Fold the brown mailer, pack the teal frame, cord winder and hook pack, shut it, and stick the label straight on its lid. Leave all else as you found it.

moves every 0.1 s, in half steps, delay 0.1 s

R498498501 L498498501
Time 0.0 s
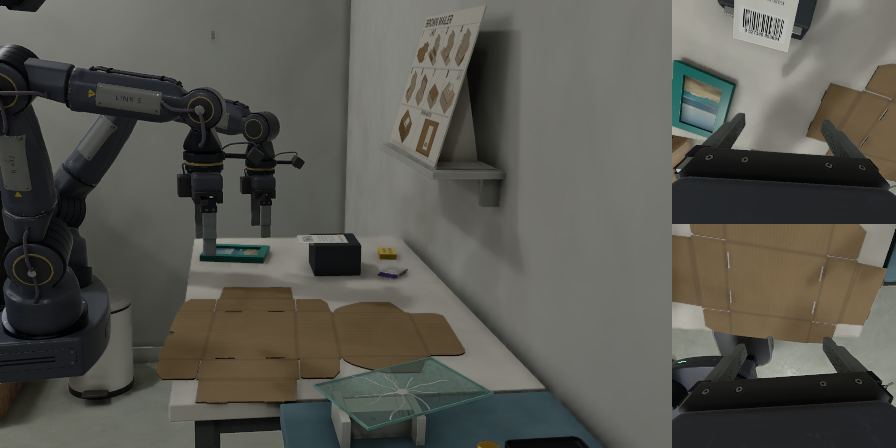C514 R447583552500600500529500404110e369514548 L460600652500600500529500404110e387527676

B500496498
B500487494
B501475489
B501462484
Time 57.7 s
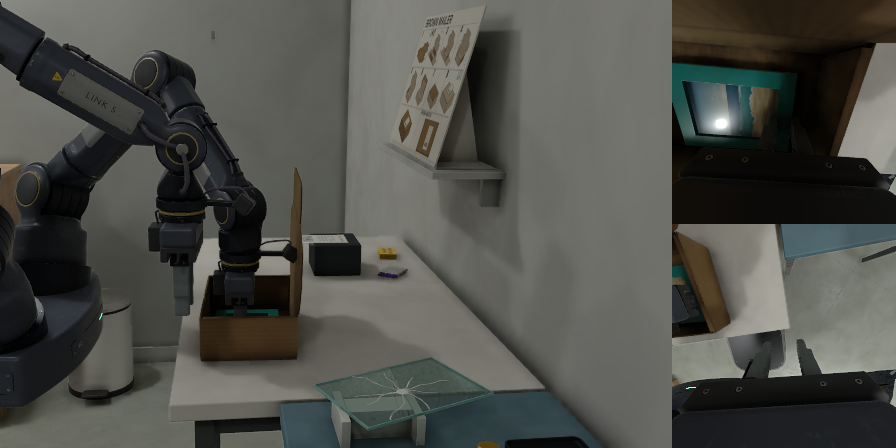C514 R449592496500600500509500400035e384493479 L463624545500600500511500401020e422515590

hold
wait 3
L498500504
L496500505
hold
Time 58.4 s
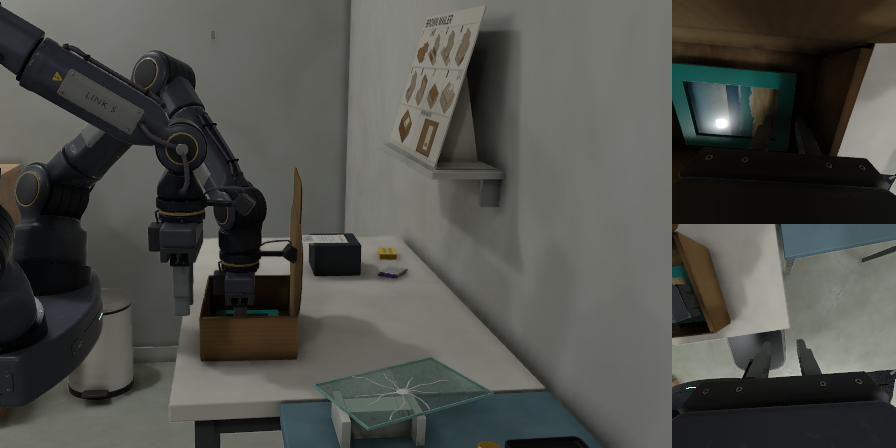C514 R449592496500600500509500400035e384493479 L463624545500600500511500401032e422515590

hold
hold
R472498487 L498466501
R448498472 L499432503
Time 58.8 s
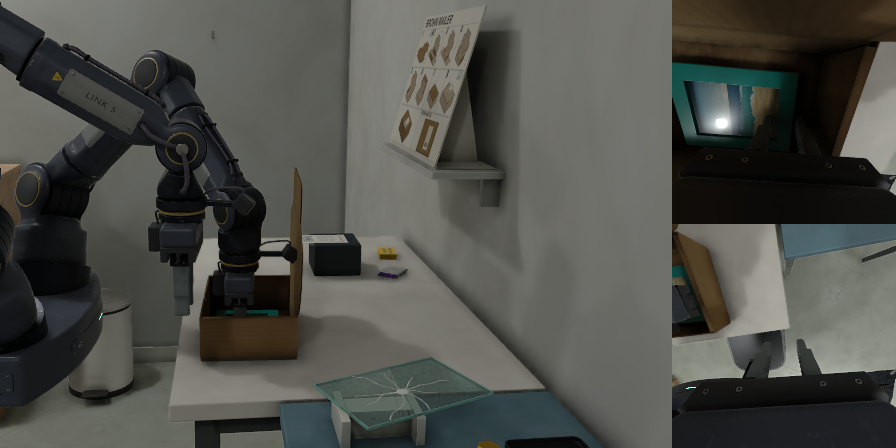C514 R448592495500600500509500400035e382493479 L463622546500600500511501401032e421514590

R438498467499502498500 L495402508
R447498470 L491396523500502500540
R467498483 L484410560499504498540
L477438596498508497540
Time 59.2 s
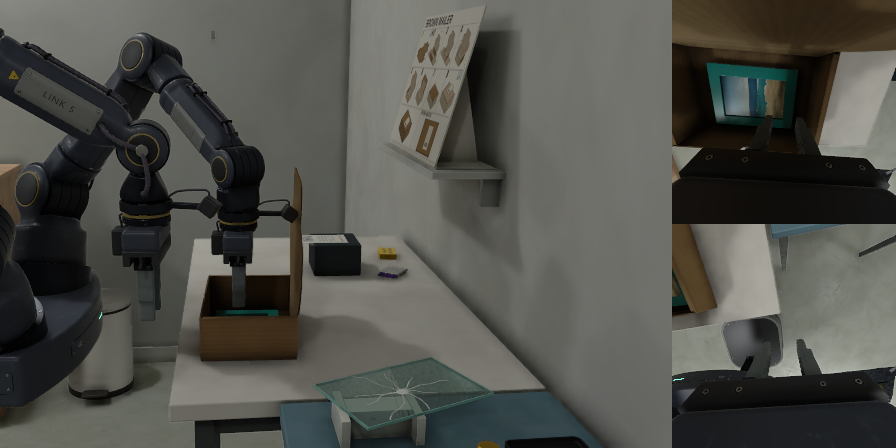C514 R438592489501600500508500400035e373493476 L462604549501600500510500400032e415507595

L470470619497510495540e445462595
L466488627497510495540
L463498629497510495536
L465500626498510494500
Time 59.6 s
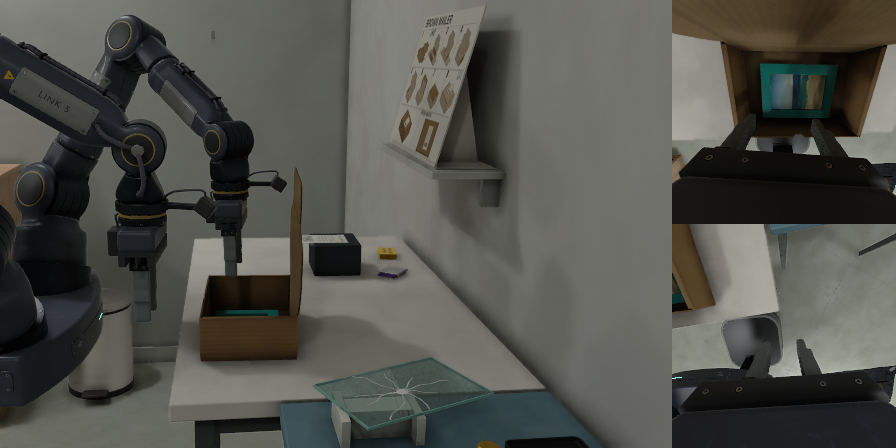C514 R437592489500600500508500400035e371493476 L455598576505600497502497400094e399498618

L465500630498510494500
L468498626498510494500
L475498626498510494500
L489496626498510494500
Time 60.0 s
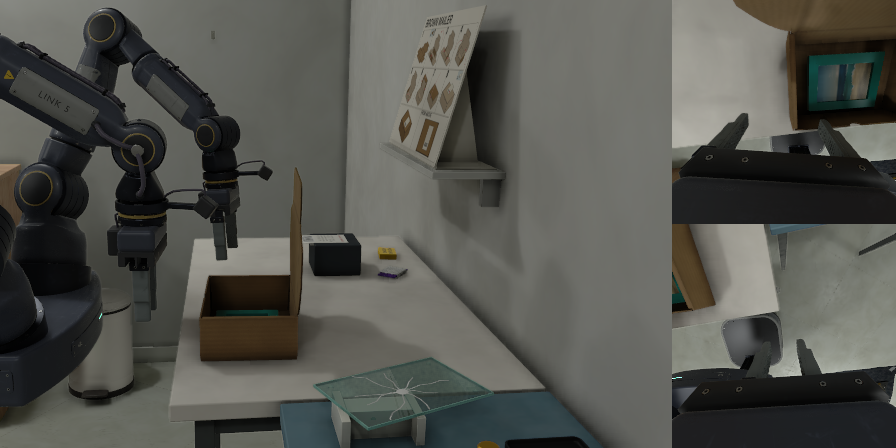C514 R437592489500600500508500400035e371493476 L449598600509600495495496400101e388495629

L526490614497510492500
L565486601497512492500
L598482574500512493500
L611482554500510493500
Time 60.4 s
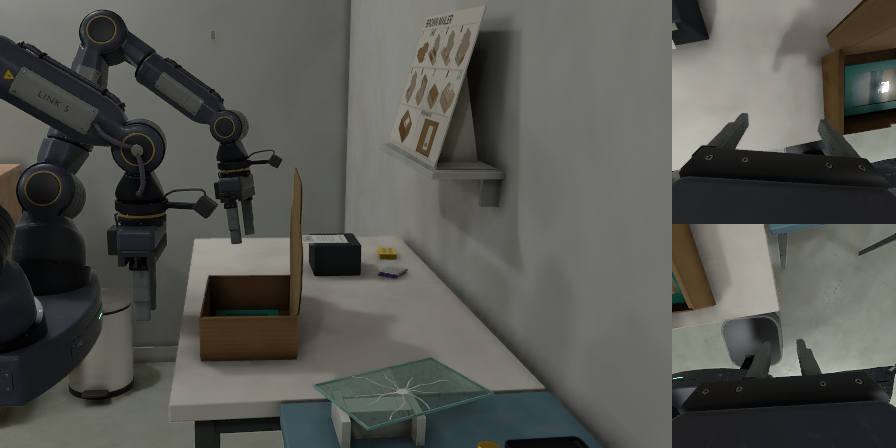C514 R437592489500600500508500400035e371493476 L460596624514599492486494401101e386497636

R497500499 L611482538498508494500
L597484532498508494500
L580486524498506494500
L560490518499504496500
